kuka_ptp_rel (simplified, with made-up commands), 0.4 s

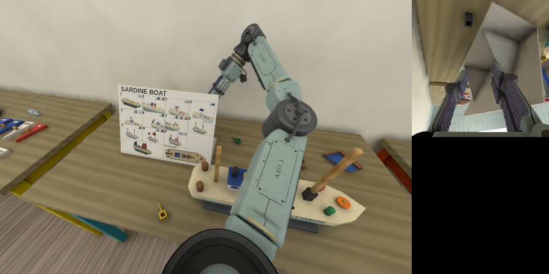R joints 25 102 -75 47 -51 109 103, 812 112 1024, -30 54 -79, -91 -42 6, 40. Torso joints 600. Base. Head 12 44. Camera 236 17 1333, 70 15 -70, 21 -98 0

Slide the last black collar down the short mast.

PTP_REL {A1 3.13, A2 -7.15, A3 -2.60, A4 4.84, A5 -3.68, A6 -8.30, A7 -3.23}
